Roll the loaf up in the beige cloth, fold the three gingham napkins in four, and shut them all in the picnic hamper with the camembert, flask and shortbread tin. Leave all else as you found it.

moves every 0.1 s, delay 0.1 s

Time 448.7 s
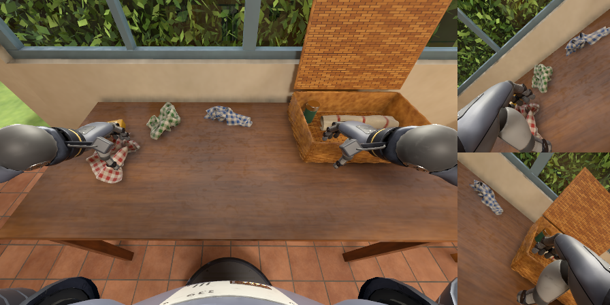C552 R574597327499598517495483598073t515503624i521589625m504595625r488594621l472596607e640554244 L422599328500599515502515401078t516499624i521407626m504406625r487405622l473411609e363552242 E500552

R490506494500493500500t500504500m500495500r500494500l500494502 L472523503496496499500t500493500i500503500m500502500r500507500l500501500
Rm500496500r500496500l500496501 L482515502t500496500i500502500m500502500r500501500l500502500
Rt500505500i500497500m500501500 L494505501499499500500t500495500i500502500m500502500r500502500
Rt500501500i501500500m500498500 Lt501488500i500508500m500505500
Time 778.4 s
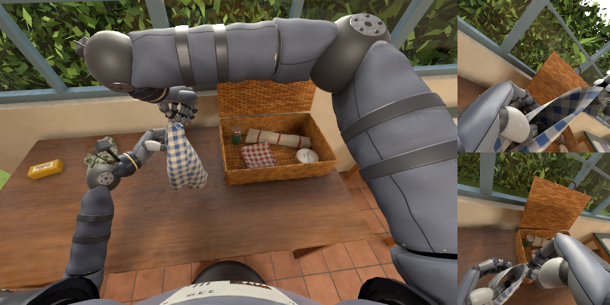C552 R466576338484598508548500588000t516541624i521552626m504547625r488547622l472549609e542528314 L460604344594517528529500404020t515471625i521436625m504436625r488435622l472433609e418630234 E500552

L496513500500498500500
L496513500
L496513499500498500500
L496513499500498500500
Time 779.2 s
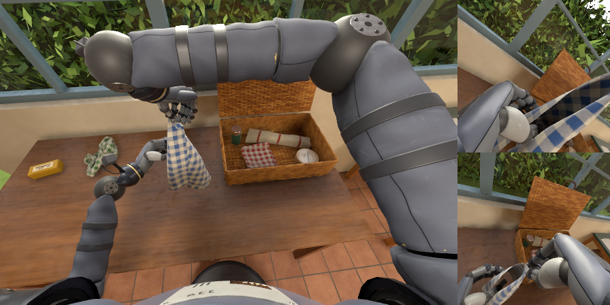C552 R466576338484598508548500588000t516541624i521552626m504547625r488547622l472549609e542528314 L457615344593517533533501406020t515471625i521436625m504436625r488435622l472433609e420630228 E500552

L498507500500499500500
hold
hold
hold
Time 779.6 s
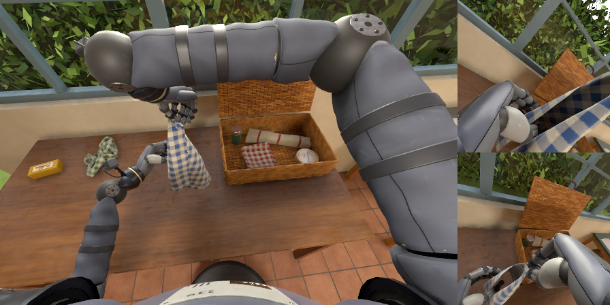C552 R466576338484598508548500588000t516541624i521552626m504547625r488547622l472549609e542528314 L456619344592517535535500406020t515471625i521436625m504436625r488435622l472433609e420630227 E500552

hold
hold
hold
hold
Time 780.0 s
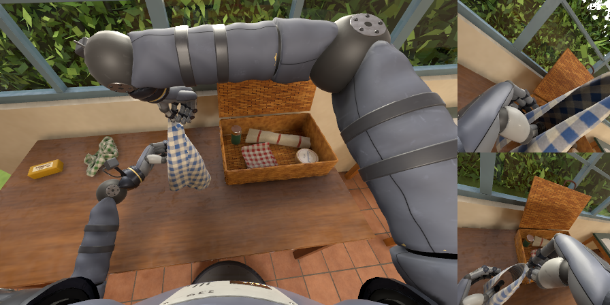C552 R466576338484598508548500588000t516541624i521552626m504547625r488547622l472549609e542528314 L456619344592517535535500406020t515471625i521436625m504436625r488435622l472433609e420630227 E500552

hold
hold
hold
L499502498500498500500
L497504497500496500500
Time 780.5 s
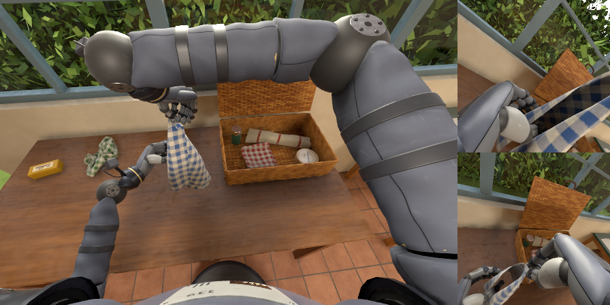C552 R466576338484598508548500588000t516541624i521552626m504547625r488547622l472549609e542528314 L456619344592517535535500406020t515471625i521436625m504436625r488435622l472433609e420630227 E500552

L496506496500494500500
L495507496500493500500
L495508495500492500500
L494508495500491500500e510499485
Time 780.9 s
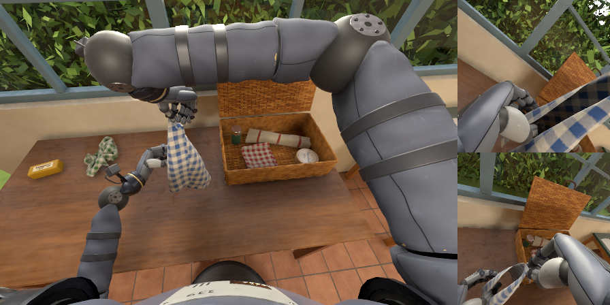C552 R466576338484598508548500588000t516541624i521552626m504547625r488547622l472549609e542528314 L454621343589517542542500409020t515471625i521436625m504436625r488435622l472433609e424630223 E500552

L495509494500492500500e507498485
L495508494500492500500e507498486
L495508495500492500500e508499487
L495508495500492500500e509499488
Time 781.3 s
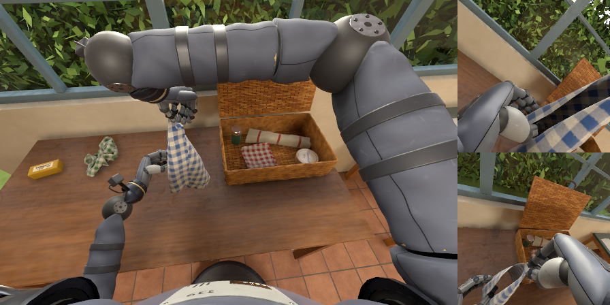C552 R466576338484598508548500588000t516541624i521552626m504547625r488547622l472549609e542528314 L451625341583517553553500415020t515471625i521436625m504436625r488435622l472433609e428630216 E500552

L495508495500492500500e511499488
L495508495500492500500e512499489
L496507496500493500500e509499491
L497505497500495500500
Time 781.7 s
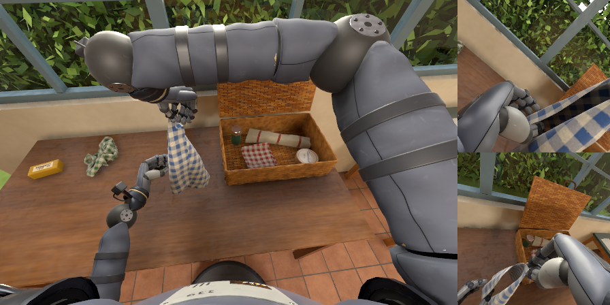C552 R466576338484598508548500588000t516541624i521552626m504547625r488547622l472549609e542528314 L448629339576517563564500423020t515471625i521436625m504436625r488435622l472433609e432629211 E500552

hold
L499501500
hold
hold
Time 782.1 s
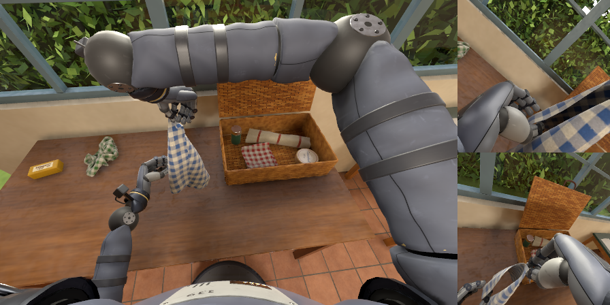C552 R466576338484598508548500588000t516541624i521552626m504547625r488547622l472549609e542528314 L448630339574517566566500425020t515471625i521436625m504436625r488435622l472433609e434629210 E500552

hold
hold
hold
hold
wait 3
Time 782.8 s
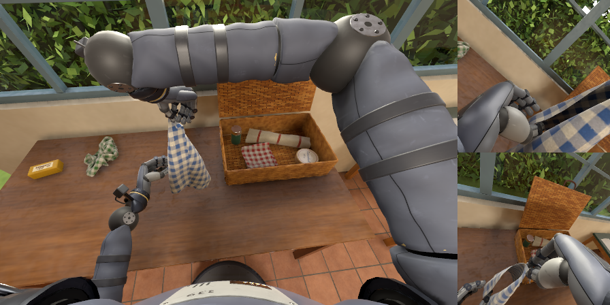C552 R466576338484598508548500588000t516541624i521552626m504547625r488547622l472549609e542528314 L448630339574517565566500425020t515471625i521436625m504436625r488435622l472433609e433629210 E500552

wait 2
L500500499t500499500i500501500r500502500l501501500
L499500498t500494500i500505500m500505500r500506500l501505500
L498501498l500505500e490497497
L497502498t500495500i500505500m500505500r500506500l500505500e486496497
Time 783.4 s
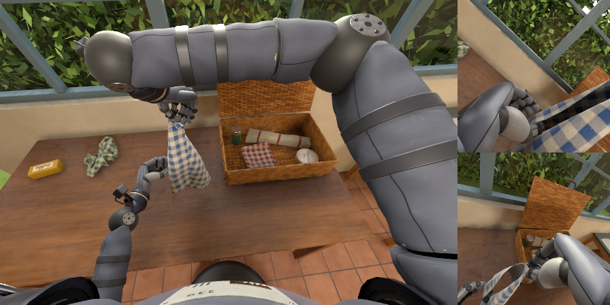C552 R466576338484598508548500588000t516541624i521552626m504547625r488547622l472549609e542528314 L447630339574517565566500425017t515469625i521437626m504437625r487437622l473435609e433629209 E500552

L497502497t500495500i500506500m500505500r500506500l500505500e488497497
Lt500495500m500505500r500506500l500505500e493498498
L500500499t500495500i500506500m500505500r500506499l500505500
Lt500495500i500506500m500505500r500506499l500505500
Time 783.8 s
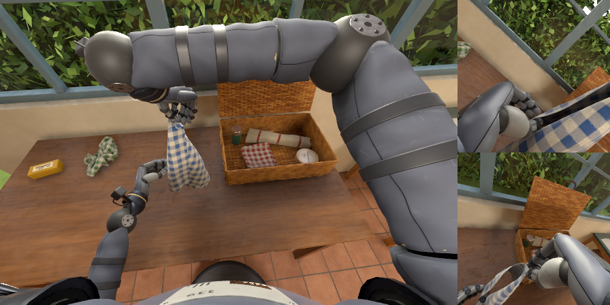C552 R466576338484598508548500588000t516541624i521552626m504547625r488547622l472549609e542528314 L446631338574517565566500425003t515462625i521444626m504444625r487445622l472442609e429628208 E500552

Lt499494500i500506499m500505500r500506500l500505500
Lt500493499i500507498m500505500l500505500
Lt500493499i500505499l500505500
Lt501490496i499507497m500503498
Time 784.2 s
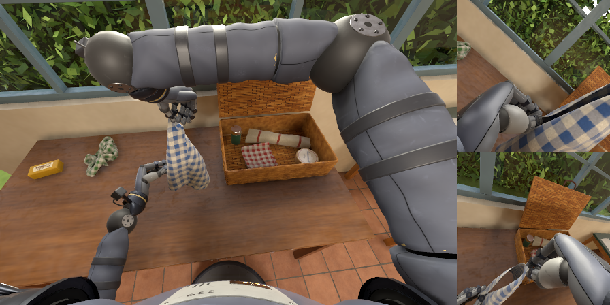C552 R466576338484598508548500588000t516541624i521552626m504547625r488547622l472549609e542528314 L446631338574517565566500425000t515460626i521448626m504449626r487452622l472448609e428628208 E500552

Lt501483494i499511496m501504497
Lt502476491i499514494m501507496
hold
Lm500507498
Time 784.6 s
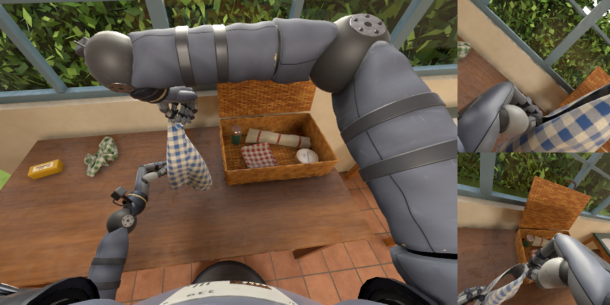C552 R466576338484598508548500588000t516541624i521552626m504547625r488547622l472549609e542528314 L446631338574517565566500425000t515460626i522450626m504450625r487453622l472451609e428628208 E500552

Li495513495
hold
hold
hold
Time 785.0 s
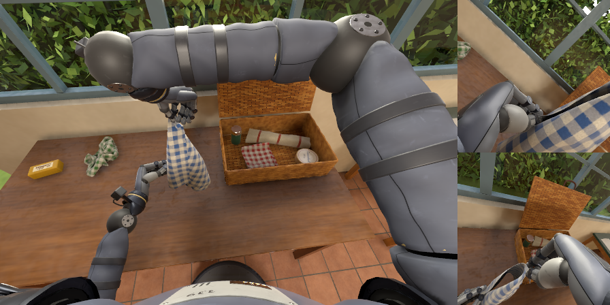C552 R466576338484598508548500588000t516541624i521552626m504547625r488547622l472549609e542528314 L446631338574517565566500425000t515458625i523449626m503452625r487453622l472451609e428628208 E500552

hold
hold
hold
hold
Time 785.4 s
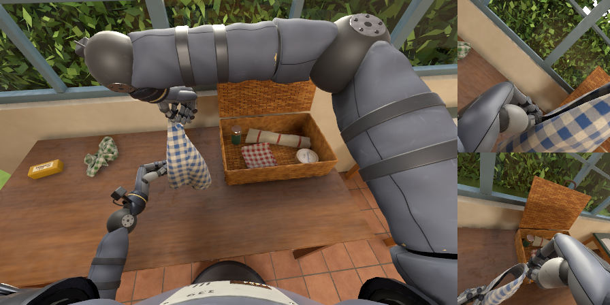C552 R466576338484598508548500588000t516541624i521552626m504547625r488547622l472549609e542528314 L446631338574517565566500425000t515458625i522448626m503452625r487453622l472451609e428628208 E500552

hold
hold
hold
hold
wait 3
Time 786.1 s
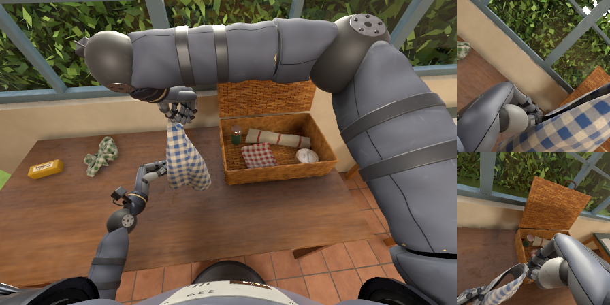C552 R466576338484598508548500588000t516541624i521552626m504547625r488547622l472549609e542528314 L446631338574517565566500425000t515458625i522448626m503452625r487453622l472451609e428628208 E500552

hold
hold
Re500496501 L500500501e494491501
R501500501500498499500 L497499505499501501500
R501501502500495498500 L494498509499502502500
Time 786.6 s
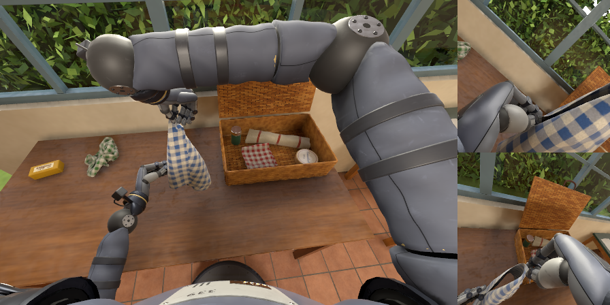C552 R466577338484598508548500588000t516541624i521552626m504547625r488547622l472549609e542528314 L446632338574517565566500425000t515458625i522448626m503452625r487453622l472451609e427628208 E500552

R501503502500494498500 L491499508499502503500
R500501503501494499500 L490497505499502503500
R501501503501493498500 L491496501498503504500
R501501503501491498500 L491495499498504505500
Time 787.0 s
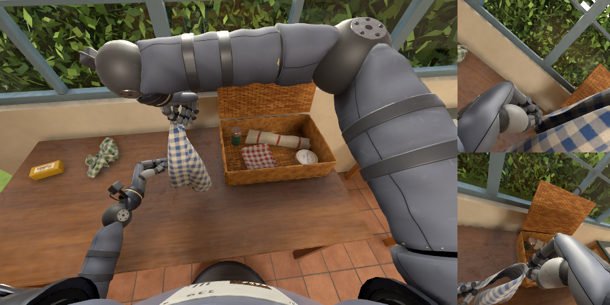C552 R466578339486599508540498592000t515541624i521552626m504547625r488547622l472549609e543529314 L443632341575522562564502423000t515458625i522448626m503452625r487453622l472451609e422627212 E500552

R501501503500491498500 L489494497498504505500
R501502504500491497500 L489494496497504505500
R501502505501490497500 L489494495497504505500
R501502505501489497500 L489492494498504506500
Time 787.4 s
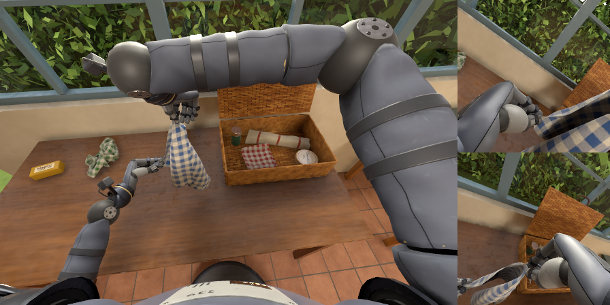C552 R466579341490599507526496596000t515541624i521551626m504547625r488547622l472549609e546529315 L438630339577530557559503419000t515458625i522448626m503452625r487453622l472451609e414625213 E500552

R501502505500488497500 L489490493498505506500
R501502504500488497500 L489490492497505506500
R502503505501488497500 L489489492497505506500
R502503505501488497500 L490488491497505507500
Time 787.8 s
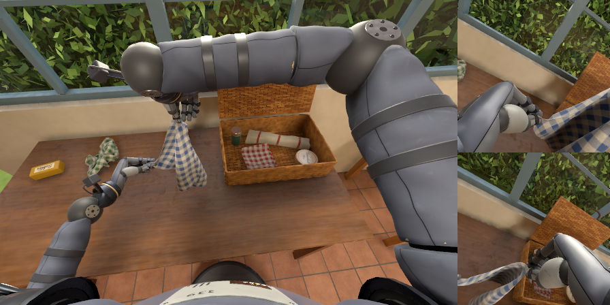C552 R467580343493600506509495599000t515541624i521551626m504548626r488547622l472549609e549530315 L433626336577539550553505415000t515458625i522448626m503452626r487453622l472451609e404619212 E500552

R501503505501487497500e509498500 L490487490497506507500
R501502505501487497500 L490486490497506507500
R502502505501487497500 L491484490497506507500
R501503505501487497500 L492484489497505507500
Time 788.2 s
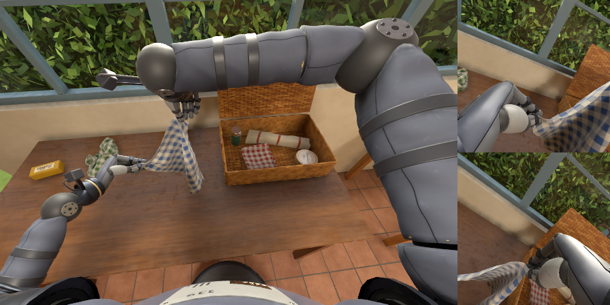C552 R468581345497600506490493599000t515541624i521551626m504548626r488547622l472549609e553530316 L429621331577549542545506411000t515458625i522448626m503452626r487453622l472451609e394611211 E500552

R502503506501487496500 L492483489497505507500
R502502506500487496500 L493483490497506507500
R501502505500487497500 L494482490497506507500
R501503505501487497500 L495482490497506507500
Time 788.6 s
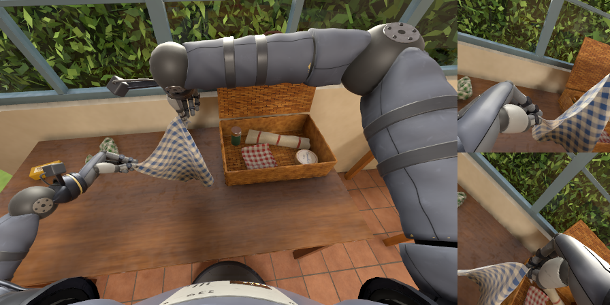C552 R468582348501600507470494595000t515541624i521551626m504548626r488547622l472549609e556531316 L425614327574559533537506407000t515458625i521448626m503452626r487453622l472451609e386603210 E500552

R501503505501487497500 L496481489497506506500
R502503505501487497500 L497481490497506506500
R502502505501488497500 L498480490497505507500
R502502505500488497500 L498481491497505507500
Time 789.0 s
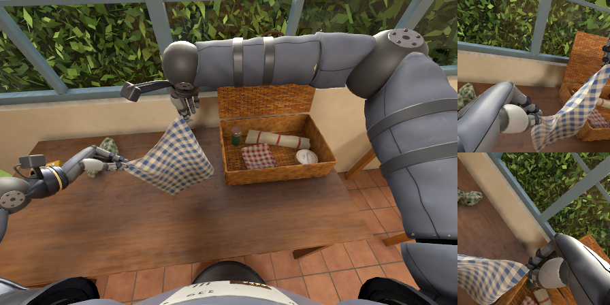C552 R469584350504600508454494588000t515541624i521551626m504548626r488547622l472549609e560533317 L424607322571566526529506405000t515458625i521448626m503452626r487453622l472451609e380595210 E500552

R501503505500489497500e504500500 L498481491497505506500
R501503505501489497500 L499481492497505505500
R501502504501490497500 L500482492497505505500
R501502503501490497500 L501483492498504505500
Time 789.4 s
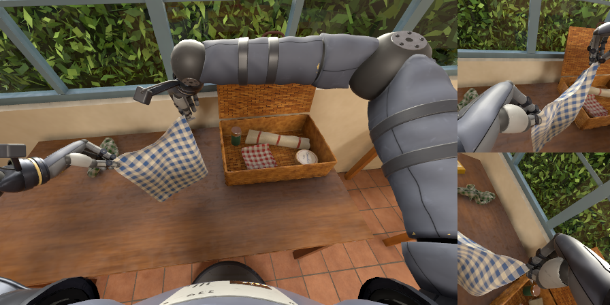C552 R469585352508599511437496578000t514542624i521551626m504548626r488547622l472549609e562533317 L423598318565574517521503402000t515458625i521448626m503452626r487453622l472451609e376589211 E500552

R501501503500491498500 L501483493498504505500
R501501503500491498500 L501484493498504505500
R501501504501492498500 L502485494498504504500
R501502503501493498500 L502487494498503504500
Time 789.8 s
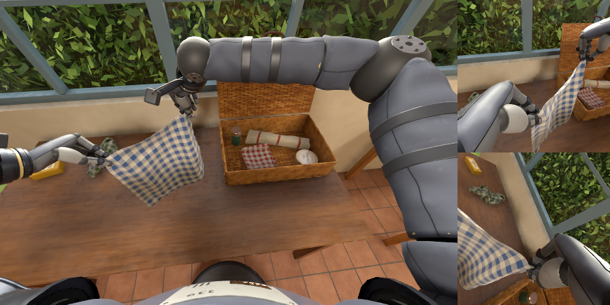C552 R470586354510599512427498569000t514542624i521551626m504549626r488547622l472549609e563535317 L423591314560579511515502401000t515458625i521448626m503452626r487453622l472451609e373585214 E500552

R501502502500494499500 L502489494498502503500
R501501501500495499500 L502491495499502502500
R501500501500497499500 L501494497500502502500
R500500500m501493497
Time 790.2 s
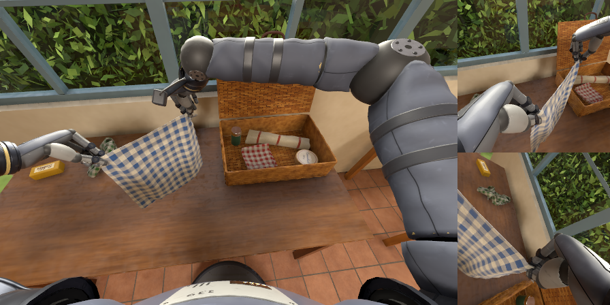C552 R470586355510599514422499563000t514542624i521551626m504549626r488547622l472549609e564536317 L423587312558581508512500401000t515458625i521448626m503452626r487453622l472451609e371583216 E500552

hold
hold
hold
hold
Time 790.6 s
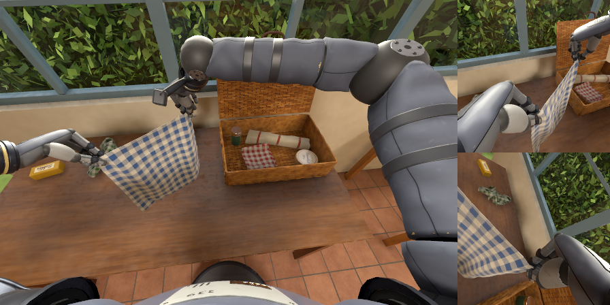C552 R470587355511598514422500562000t514542624i521551626m504549626r488547622l472549609e563536317 L423587312557582507511501401000t515458625i521448626m503452626r487453622l472451609e371583216 E500552

hold
hold
hold
hold
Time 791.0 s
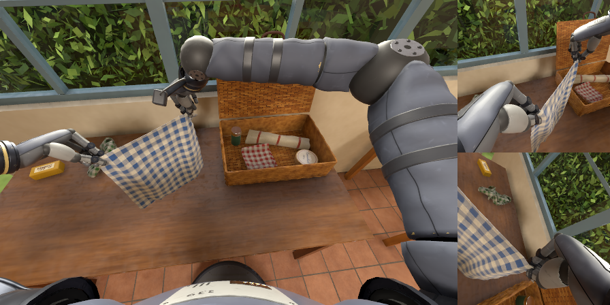C552 R470587355511598514422500562000t514542624i521551626m504549626r488547622l472549609e563536317 L423587312557582507511501401000t515458625i521448626m503452626r487453622l472451609e371583216 E500552

hold
hold
hold
hold
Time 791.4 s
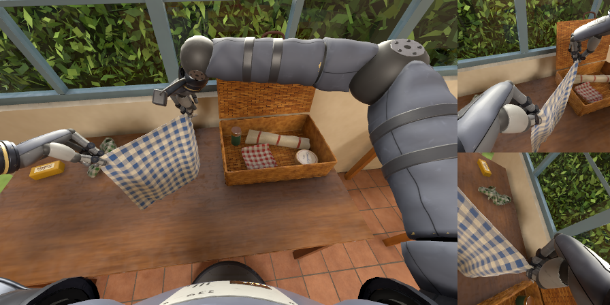C552 R470587355511598514422500562000t514542624i521551626m504549626r488547622l472549609e563536317 L423587312557582507511501401000t515458625i521448626m503452626r487453622l472451609e371583216 E500552

hold
hold
hold
hold
hold
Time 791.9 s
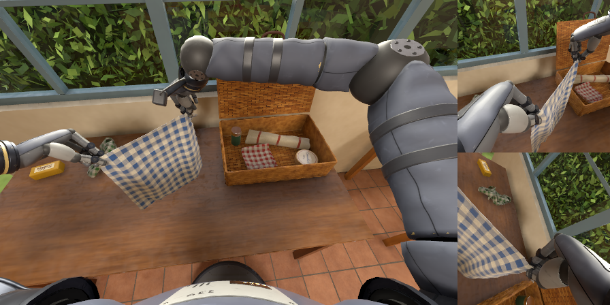C552 R470587355511598514422500562000t514542624i521551626m504549626r488547622l472549609e563536317 L423587312557582507511501401000t515458625i521448626m503452626r487453622l472451609e371583216 E500552

R502500500 L501499501 B500500501
L502499501 B500500503
R503500501 L502500501 B500500505
R503500501500501500500 L503500501500501500500 B500500508
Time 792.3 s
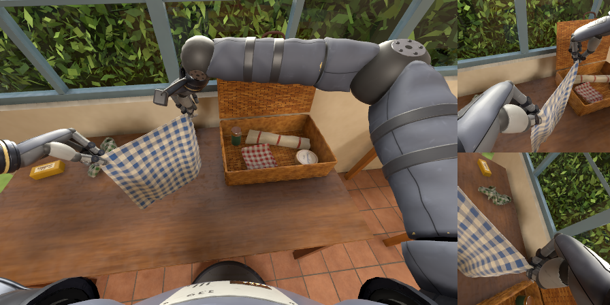C552 R470587355511598514422500562000t514542624i521551626m504549626r488547622l472549609e564536317 L424587312557582507511501401000t515458625i521448626m503452626r487453622l472451609e371582217 E500552

R505500501 L503500502 B500500511
R507500501500501500500 L504500504500502500500 B500500513
R509500502500502500500 L506500505 B500500514
R511500502500503500500 L508500506500502500500 B500500516
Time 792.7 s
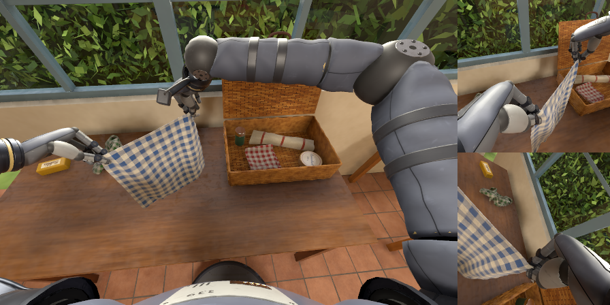C552 R473587355511598514423500563000t514542624i521550626m504549626r488547622l472549609e566536317 L425587313557582506510500400000t515458625i521448626m503452626r487453622l472451609e370581218 E500552

R513500502500503500500 L510500507500503500500 B500500518
R515499502500503500500e510496498 L511499508500503500500 B500500520
R516499503500503500500e512495497 L512499509500503500500 B500500521
R518499503500503500500 L512500509500504500500e492480513 B500500522
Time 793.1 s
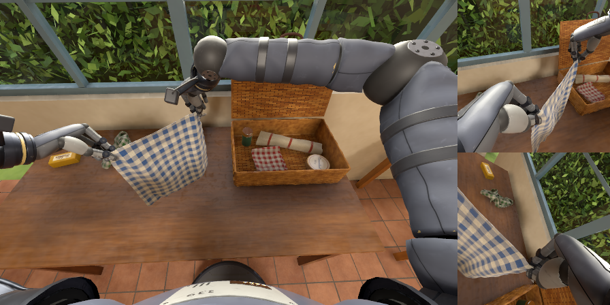C552 R478587356511598513426500567000t514542624i521550626m504549626r488547622l472549609e570536316 L429587316557582504506500400000t515458625i521448626m503452626r487453622l472451609e367576223 E500552

R519500502500504500500 L514500510500504500500 B500500522
R521500502500504500500 L515500510500504500500 B500500523
R522500502500504499500 L516500510500504500500 B500500524
R522500502500505499500 L516500510500504500500 B500500524
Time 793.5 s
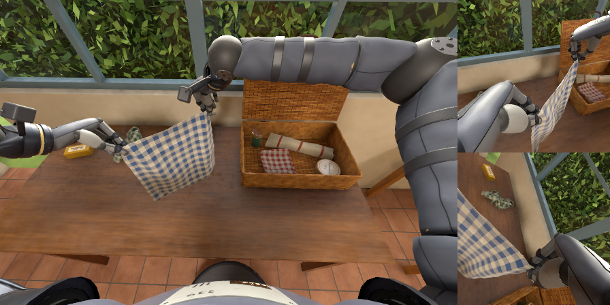C552 R486586358512598513429499571000t514542624i521550626m504549626r488547622l472549609e576535315 L435587320557582500500500400000t515458625i521448626m503452626r487453622l472451609e364567230 E500552

R522500502499505500500 L516499510500504500500 B500500524
R523500501499504500500 L517499510500505499500 B500500523
R523500501500504500500 L517500510500505500500 B500500523
R523500501500505500500 L517500509501504500500 B500500522
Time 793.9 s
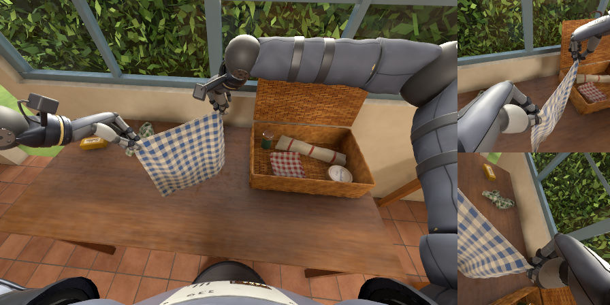C552 R496587358513598511434500576000t514542624i521550626m504549626r488547622l472549609e584535313 L442587325557582496493500400000t515458625i521448626m503452626r487453622l472451609e363554239 E500552

R522500500500505500500e516497493 L517500509501504500500 B500500521
R521499499500504500500 L516500508500504500500 B500500519
R519499499500504500500 L516500507500504500500 B500500518
R518500499500504500500 L515499507500504500500 B500500516
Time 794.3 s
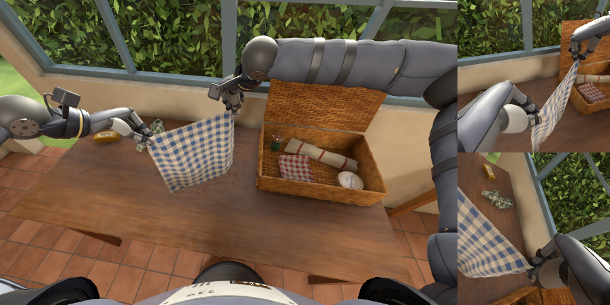C552 R505587358514599511440500580000t514542624i521550626m504549626r488547622l472549609e591535310 L449587328557582492487500401000t515458625i521448626m503452626r487453622l472451609e364542248 E500552

R517500499500503499500 L514499506500503500500 B500500514
R516500499500503499500 L513500506500503500500 B500500512
R514500499500503500500 L511500505500503500500 B500500510
R512500499 L509500504500502499500 B500500508
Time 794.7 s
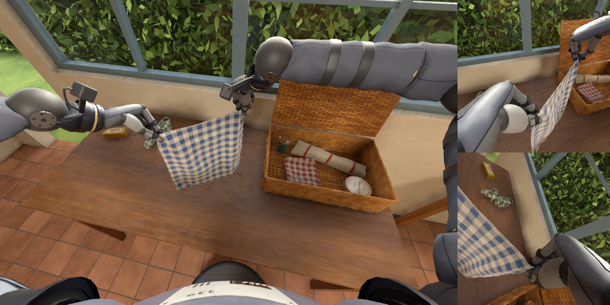C552 R512587358515598510444500583000t514542624i521550626m504549626r488547622l472549609e596535307 L455587331556582489481500402000t515458625i521448626m503452626r487453622l472451609e367534256 E500552

R510500499500502500500 L508499503501502499500 B500500506
R508499499 L507500502
R506499499500501500500 L505500502500501500500
R505500499500501500500 L504500501
